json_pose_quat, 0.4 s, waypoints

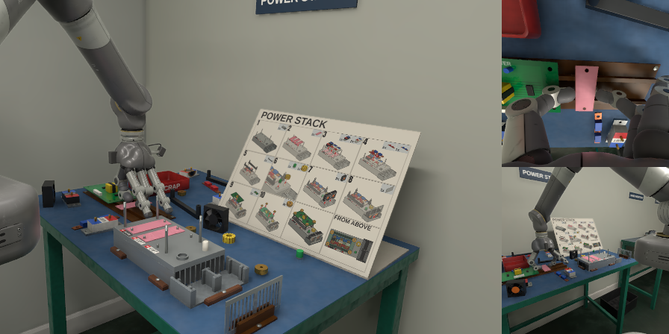R 607 230 15, -1 -3 -100, -25 -97 3, 33, tips 0 -29 158, 30 122 159, 0 27 160, -30 125 157. Base. Camera -134 -564 391, 84 49 -24, 51 -86 6
{"arm": {"position": [0.607, 0.230, 0.015], "rotation": [0.017, 0.992, -0.124, -0.004], "gripper": 0.033, "thumb": [0.000, -0.029, 0.158], "index": [0.030, 0.122, 0.159], "middle": [0.000, 0.027, 0.160], "ring": [-0.030, 0.125, 0.157]}, "base": [0.000, 0.000, 0.000]}

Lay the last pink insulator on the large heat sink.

{"arm": {"position": [0.607, 0.230, 0.014], "rotation": [0.018, 0.992, -0.124, -0.004], "gripper": 0.023, "thumb": [0.000, -0.024, 0.158], "index": [0.030, 0.124, 0.157], "middle": [0.000, 0.022, 0.160]}}
